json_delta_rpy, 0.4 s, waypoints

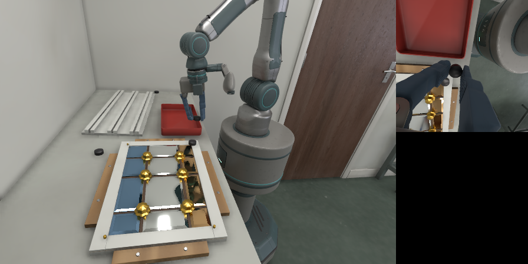R 303 121 92, -16 1 -99, -97 15 16, 26. Base. Camera 440 808 405, -17 -86 -48, -99 15 8

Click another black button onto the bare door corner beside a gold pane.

{"arm": {"position": {"x": 6.9, "y": 160.3, "z": -0.5}, "rotation": {"roll": 1.1, "pitch": 0.0, "yaw": 1.2}, "grip": 0.25}, "base": {"forward": 0.1, "left": 0.0, "turn_left": 0.0}}
